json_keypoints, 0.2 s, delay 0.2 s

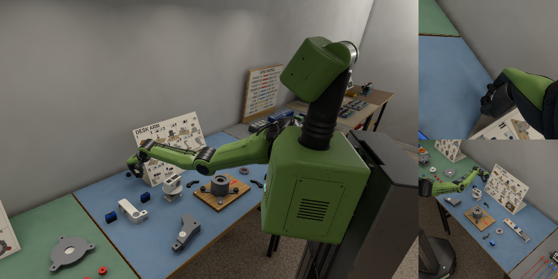R 675 -449 73, -7 -20 -98, 94 -35 0, 11, tips 15 28 125, 16 63 126, 6 44 66, -10 42 59. Base. Camera 224 526 826, 10 -88 -46, -99 -14 6
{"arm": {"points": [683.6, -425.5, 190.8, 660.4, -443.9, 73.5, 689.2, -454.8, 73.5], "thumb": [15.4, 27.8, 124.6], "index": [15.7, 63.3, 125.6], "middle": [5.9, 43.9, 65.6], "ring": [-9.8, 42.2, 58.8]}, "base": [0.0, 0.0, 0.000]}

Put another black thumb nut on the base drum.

{"arm": {"points": [683.2, -426.2, 204.7, 665.1, -446.1, 87.3, 683.9, -453.1, 87.3], "thumb": [16.1, 33.5, 123.4], "index": [16.4, 57.5, 124.3], "middle": [5.8, 43.9, 65.8], "ring": [-9.8, 42.2, 58.9]}, "base": [0.0, 0.0, -0.001]}
